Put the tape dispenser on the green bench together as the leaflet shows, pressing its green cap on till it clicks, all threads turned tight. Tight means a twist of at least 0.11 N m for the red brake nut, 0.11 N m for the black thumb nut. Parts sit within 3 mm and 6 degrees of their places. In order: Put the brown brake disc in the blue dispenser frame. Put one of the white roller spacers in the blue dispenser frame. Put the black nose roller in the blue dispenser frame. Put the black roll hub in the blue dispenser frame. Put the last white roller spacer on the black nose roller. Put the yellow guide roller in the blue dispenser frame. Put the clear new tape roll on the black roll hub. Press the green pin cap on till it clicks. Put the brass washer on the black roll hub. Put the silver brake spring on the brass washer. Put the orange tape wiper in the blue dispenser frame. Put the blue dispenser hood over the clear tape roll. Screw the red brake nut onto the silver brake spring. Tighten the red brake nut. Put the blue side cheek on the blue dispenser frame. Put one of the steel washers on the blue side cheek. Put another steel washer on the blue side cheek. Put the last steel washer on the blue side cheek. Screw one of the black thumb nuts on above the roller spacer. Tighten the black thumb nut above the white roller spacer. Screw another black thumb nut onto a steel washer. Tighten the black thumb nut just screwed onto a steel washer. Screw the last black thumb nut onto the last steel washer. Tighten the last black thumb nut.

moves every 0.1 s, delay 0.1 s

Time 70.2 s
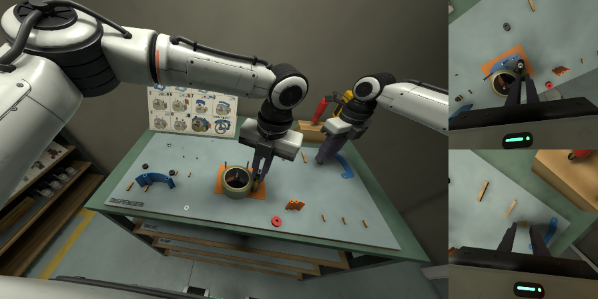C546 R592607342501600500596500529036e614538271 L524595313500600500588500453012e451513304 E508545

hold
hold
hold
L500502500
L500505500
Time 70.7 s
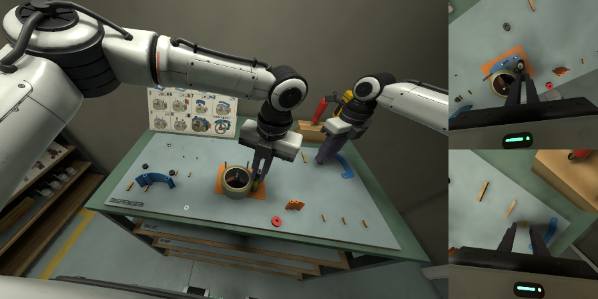C546 R592607342501600500596500529036e614538271 L524595313500600500588500453012e451513304 E508545

L500506500
L500506500
hold
hold
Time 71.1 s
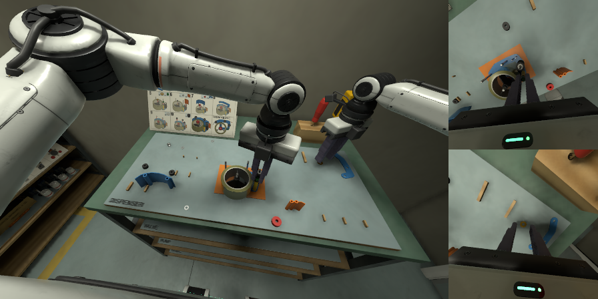C546 R592607342501600500596500529036e614538271 L524598313500600500588500453012e452514304 E508545

L500500501
hold
hold
L500501500
L500503500
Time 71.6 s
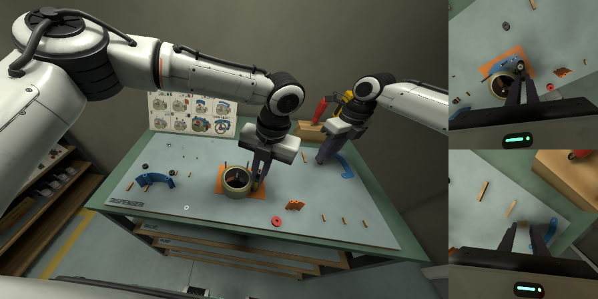C546 R592607342501600500596500529036e614538271 L524598313500600500589500453012e452514304 E508545

L500504500
L500505500
L500506500
L500507500
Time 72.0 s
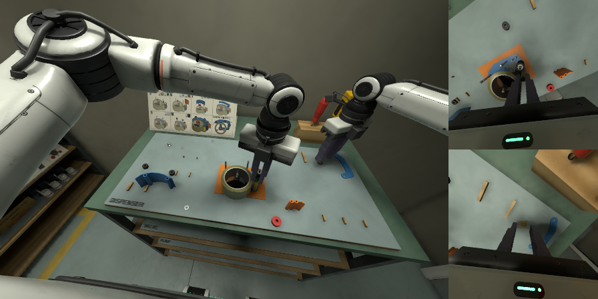C546 R592607342501600500596500529036e614538271 L525599313500600500589500454012e452515305 E508545

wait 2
L500504501
L500502501
L500500500
L500498500
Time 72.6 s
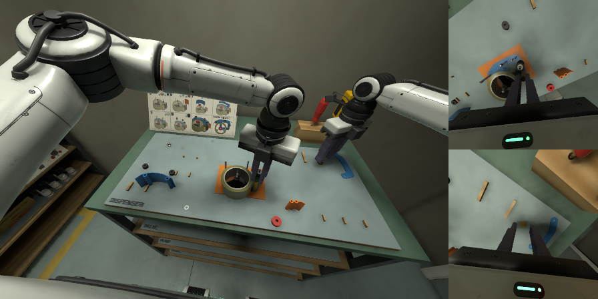C546 R592607342501600500596500529036e614538271 L524599313500600500589500453012e452515304 E508545

hold
hold
hold
R500504500500500500497 L500499501500500500508
R500509500500500500496 L500500500500500500510
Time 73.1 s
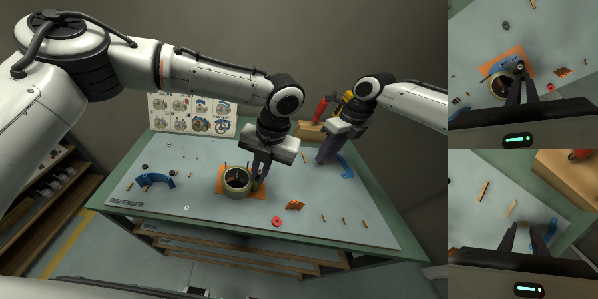C546 R592607342501600500596500529036e614538271 L524598313500600500588500453012e452515304 E508545

R500514500 L500501500500500500508
R500515500
R500510501500500500497
R500505500
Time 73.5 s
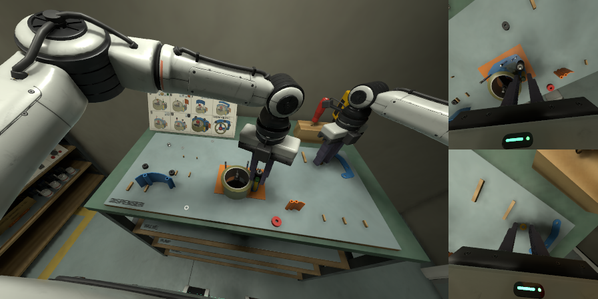C546 R592612342501600499596500529029e614540271 L524599313500600500588500453022e452515304 E508545

R500502500501500500497
hold
hold
R500502500499500500497
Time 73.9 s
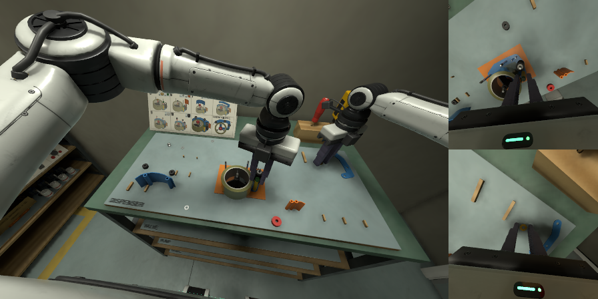C546 R592613342500600500596500529026e614541271 L524599313500600500588500453020e452515304 E508545

hold
R500502500500500500497
hold
R501502500500500500497
